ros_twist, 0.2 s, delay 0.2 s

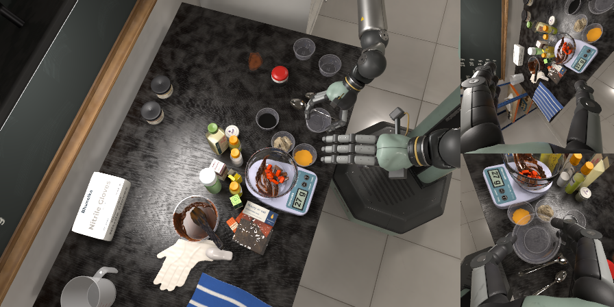R 409 -193 144, 65 11 -75, 41 -88 23, 67, tips 0 -45 145, 23 31 146, 0 40 147, -23 35 146. L 487 8 422, 61 -43 -66, -59 30 -75, 126, tips 0 76 145, 23 -74 147, 0 -74 147, -23 -74 147. Camera 765 155 1238, -4 -32 -95, -91 41 -9

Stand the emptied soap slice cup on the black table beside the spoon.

right_twist: {linear: {x: -0.013, y: -0.005, z: -0.180}, angular: {x: 0.24, y: 0.01, z: -0.28}}
right_gripper: {position: 0.053}
right_thumb: {thumb_x: 0.000, thumb_y: 0.000, thumb_z: 0.000}
right_index: {index_x: 0.000, index_y: 0.000, index_z: 0.000}
right_middle: {middle_x: 0.000, middle_y: 0.000, middle_z: 0.000}
right_ring: {ring_x: 0.000, ring_y: 0.000, ring_z: 0.000}
left_twist: {linear: {x: 0.000, y: 0.000, z: 0.000}, angular: {x: 0.00, y: 0.00, z: 0.00}}
left_gripper: {position: 0.126}
left_thumb: {thumb_x: 0.000, thumb_y: 0.000, thumb_z: 0.000}
left_index: {index_x: 0.000, index_y: 0.000, index_z: 0.000}
left_middle: {middle_x: 0.000, middle_y: 0.000, middle_z: 0.000}
left_ring: {ring_x: 0.000, ring_y: 0.000, ring_z: 0.000}
